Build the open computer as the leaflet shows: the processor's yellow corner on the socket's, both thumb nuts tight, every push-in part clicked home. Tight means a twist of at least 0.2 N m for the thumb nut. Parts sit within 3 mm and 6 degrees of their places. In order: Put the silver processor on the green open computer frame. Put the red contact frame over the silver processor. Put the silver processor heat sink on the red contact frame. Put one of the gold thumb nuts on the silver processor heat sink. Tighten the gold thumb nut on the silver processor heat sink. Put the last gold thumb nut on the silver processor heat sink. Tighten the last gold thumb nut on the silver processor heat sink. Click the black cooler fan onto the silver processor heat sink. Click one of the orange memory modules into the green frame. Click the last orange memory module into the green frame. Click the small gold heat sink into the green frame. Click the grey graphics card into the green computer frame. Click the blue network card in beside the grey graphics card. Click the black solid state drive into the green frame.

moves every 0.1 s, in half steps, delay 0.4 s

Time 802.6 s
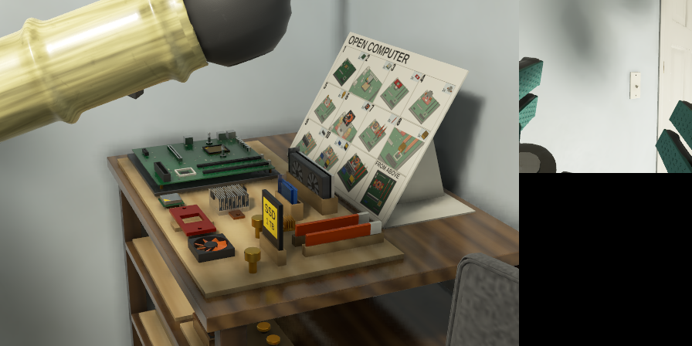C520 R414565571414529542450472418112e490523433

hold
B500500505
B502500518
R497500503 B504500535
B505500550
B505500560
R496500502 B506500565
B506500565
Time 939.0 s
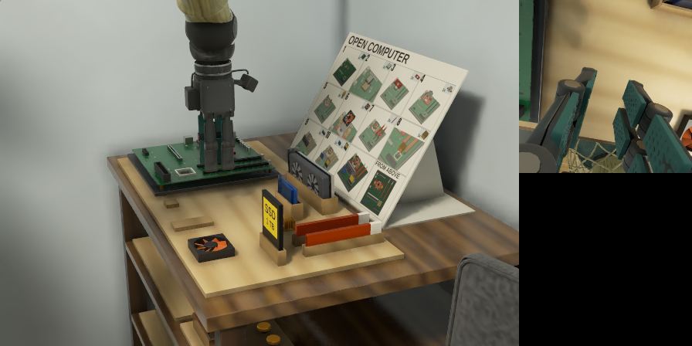C520 R477608562500600500543500410030e461467476

R499508422499416499500e544534401
R499508422499418499500e540538400
R499508425497420500500e534540403
R498512435497430500500e527538419
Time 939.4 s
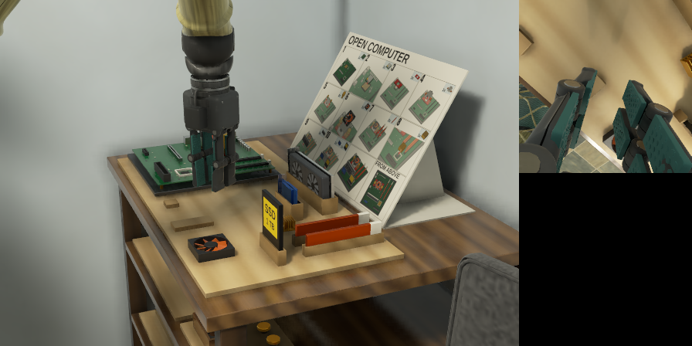C520 R477610547500600500584500446030e470471459

R499516446497444500500
R499520466499464501500
R499520480500480500500
R500514492499490499500
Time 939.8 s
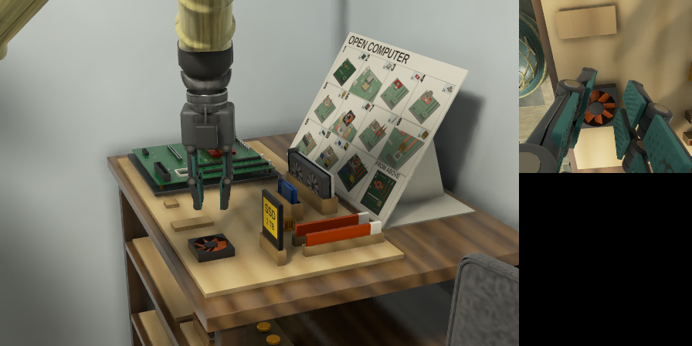C520 R477612528500600500599500512030e480481433

hold
hold
hold
R499508501500502500540
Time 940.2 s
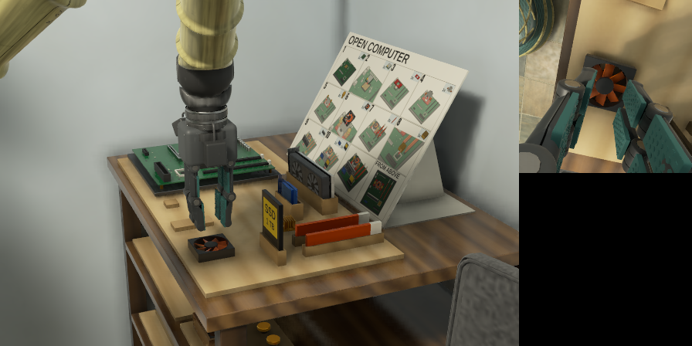C520 R477616522500600500594500535030e483485427

R497518503501502501540
R497522503500500500540
R499520501500500500521
R499520499e510512507
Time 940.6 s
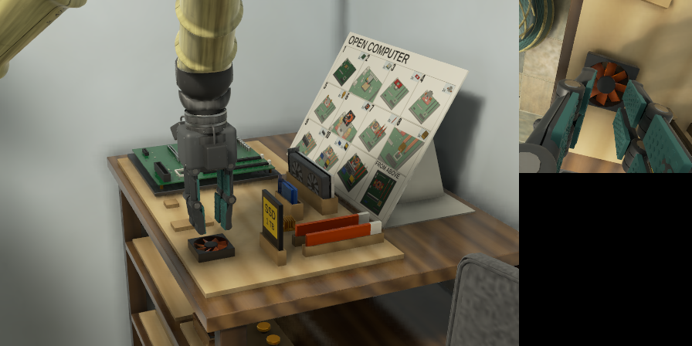C520 R477616521501600499593500537030e483484428

R499520499
R500524500
R499524501
R499516501
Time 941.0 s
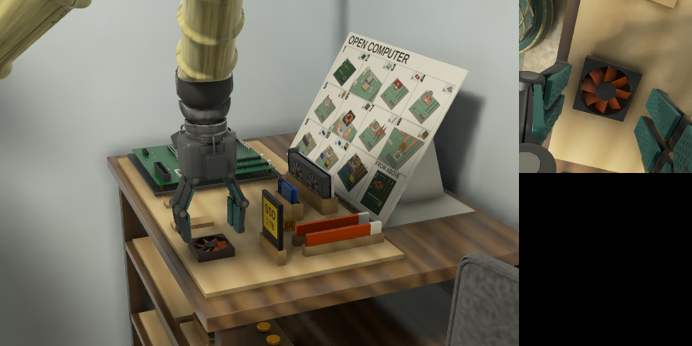C520 R477621522500600499593500536074e484485431

hold
hold
hold
hold
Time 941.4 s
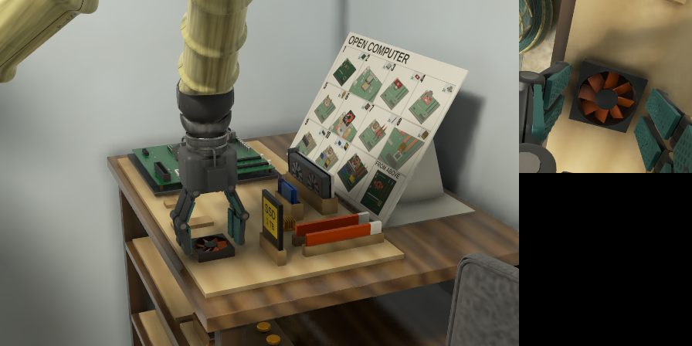C520 R477626522500600500593500536074e486487434

hold
R500498500500500500460
R499498501500500500460
R499500501500500500460
R499500499500500500460
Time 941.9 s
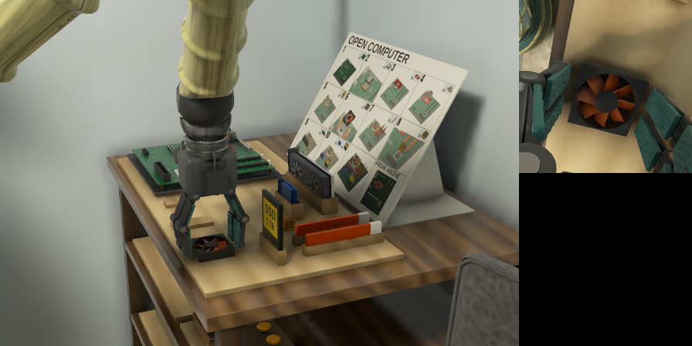C520 R477626522500600500593500536074e486487434

R499500499500500500490
R500500500500500500490
R499500501500500500490
hold
